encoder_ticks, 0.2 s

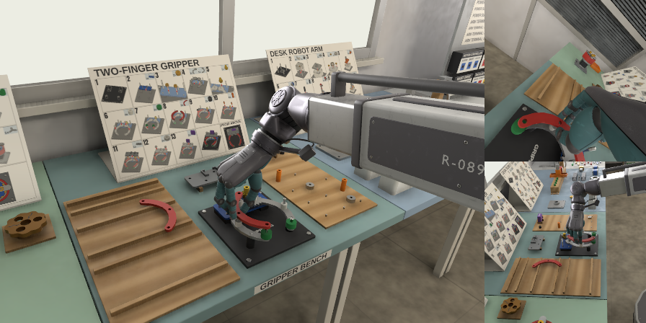R joints 2 79 94 39 -81 -97, 603 93 69, 1 2 -100, 4 100 2, 11, tips 15 34 121, 24 61 123, 6 60 122, -8 29 64, -17 31 56. Torso joints 637. Base. Camera 83 401 510, 75 -45 -48, -49 -87 5
2075,2942,94,2489,1130,941,11,15,34,121,24,61,123,6,60,122,-8,29,64,-17,31,56,637,0,0,2048

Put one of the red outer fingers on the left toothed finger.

2075,2939,95,2489,1133,939,0,15,43,118,23,57,122,6,56,121,-8,29,62,-17,31,57,637,0,0,2048
